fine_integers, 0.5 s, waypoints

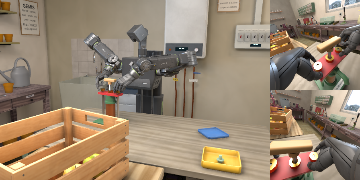R 560 -19 1041, 34 35 -87, 74 -67 2, 21, tips 12 16 104, 12 63 105, 6 36 61, -9 34 52, -18 33 48. L 573 90 1040, -16 -46 -87, -93 36 -1, 22, tips 13 -16 105, 13 -63 105, 5 -37 60, -9 -34 53, -19 -33 48. Base. Camera 1689 730 1302, -88 -43 -20, -43 90 1
55993,-1940,104104,-26169,-11712,-7012,2125,1234,1586,10405,1248,6335,10494,562,3605,6087,-866,3402,5181,-1795,3276,4842,57254,9041,103998,15242,-22272,4140,2166,1288,-1595,10456,1265,-6338,10533,550,-3705,6036,-863,-3394,5284,-1853,-3305,4797,0,0,0

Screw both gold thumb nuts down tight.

56182,-2125,104063,-18291,-20226,-5085,2107,1235,1499,10404,1248,6301,10498,563,3627,6183,-860,3392,5524,-1758,3281,4910,57041,8976,104102,23755,-14972,6450,2155,1274,-1542,10456,1264,-6302,10539,550,-3683,6175,-845,-3389,5538,-1840,-3367,4863,-15,28,0
